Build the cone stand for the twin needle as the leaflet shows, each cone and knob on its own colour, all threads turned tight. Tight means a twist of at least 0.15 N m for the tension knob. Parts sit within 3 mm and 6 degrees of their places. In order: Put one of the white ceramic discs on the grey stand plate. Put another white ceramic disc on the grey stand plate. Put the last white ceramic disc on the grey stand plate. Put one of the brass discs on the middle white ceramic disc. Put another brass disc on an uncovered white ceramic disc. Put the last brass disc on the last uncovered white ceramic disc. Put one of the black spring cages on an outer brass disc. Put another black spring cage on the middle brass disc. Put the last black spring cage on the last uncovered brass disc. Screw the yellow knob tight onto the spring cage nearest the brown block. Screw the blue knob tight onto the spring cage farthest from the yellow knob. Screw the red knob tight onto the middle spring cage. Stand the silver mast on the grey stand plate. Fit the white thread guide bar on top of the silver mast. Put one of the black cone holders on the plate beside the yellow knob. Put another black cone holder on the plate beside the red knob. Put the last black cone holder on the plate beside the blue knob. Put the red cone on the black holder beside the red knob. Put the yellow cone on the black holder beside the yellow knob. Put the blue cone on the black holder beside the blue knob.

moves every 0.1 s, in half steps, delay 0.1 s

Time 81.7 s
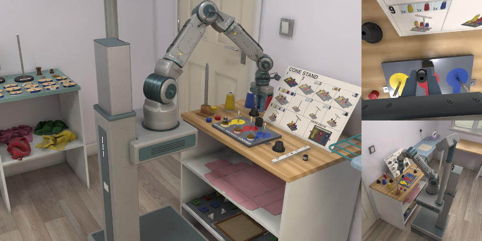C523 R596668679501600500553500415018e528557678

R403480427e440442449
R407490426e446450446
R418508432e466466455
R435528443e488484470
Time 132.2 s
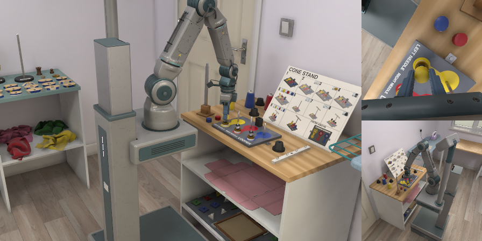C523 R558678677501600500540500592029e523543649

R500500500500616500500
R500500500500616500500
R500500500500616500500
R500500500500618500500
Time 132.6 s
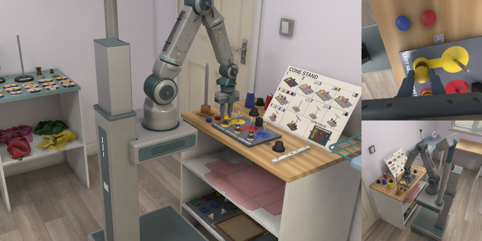C523 R558678677501600500594499535029e520542654

R500500500500618500500
R501500501500616500500e481502535
R501500501500616500500
R501500501500616500500
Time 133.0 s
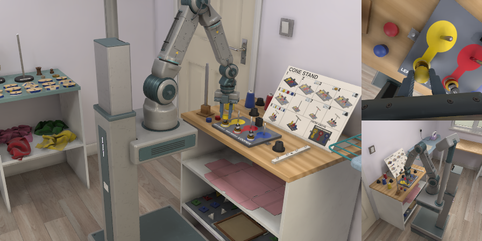C523 R558678677501600500590500457029e517543659

R501500501500614500500
R501500501500596500500
R501500501500574500500
R503500500500562500500
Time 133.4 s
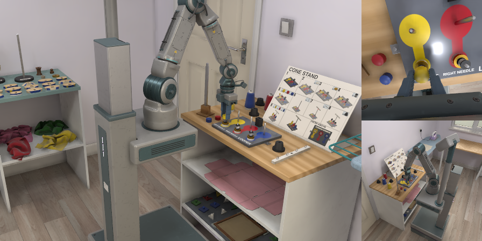C523 R558678677501600500539500408029e513543665

R503500500500556500500
R503500500500538500500
hold
hold
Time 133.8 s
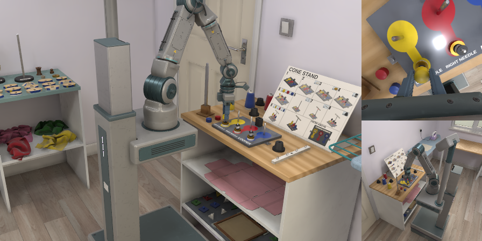C523 R558678677501600500509500400029e512544668

R500500500500502500500
hold
hold
R500500500500502500515
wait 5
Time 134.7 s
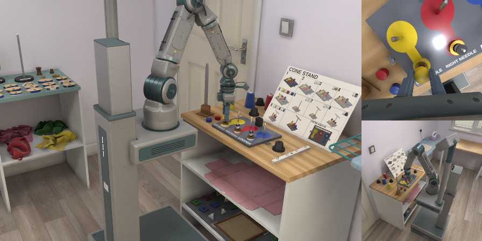C523 R558678677501600500508500400039e512544668

hold
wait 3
R499476501500498500500
R493452507500494500500
R471448530500478500500
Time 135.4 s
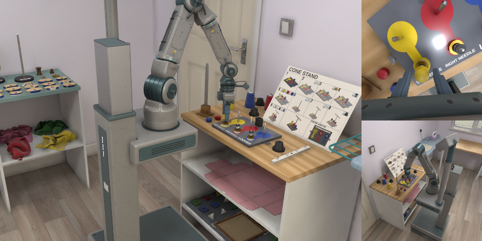C523 R558675677500600500508500400044e511543667

R446464554500460500500
R429488573499446501500
R426508573499444501500
R441536559499454501500
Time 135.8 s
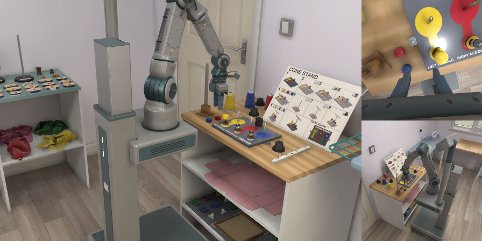C523 R547669688500600500536500407044e501539663

R461556540501470501500
R480560519501484501500
R493548507
R499528501
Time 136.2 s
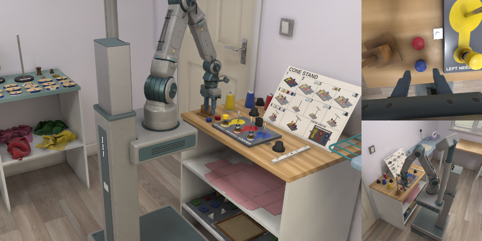C523 R540679696500600500553500415044e503543671

hold
hold
hold
hold
R499516501
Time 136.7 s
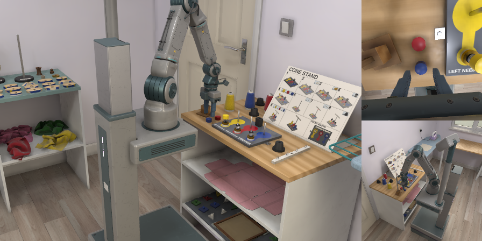C523 R540681696500600500553500415044e505545674

R497534503
R499540501
R501534501
R500522500
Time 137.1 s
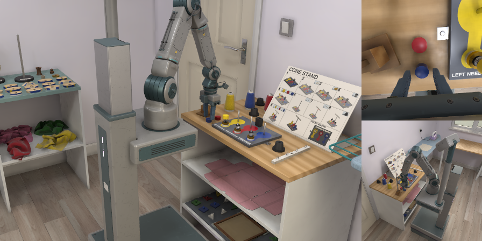C523 R540687696500600500553500415044e509547677

R500512500
hold
hold
R500500500500500500460
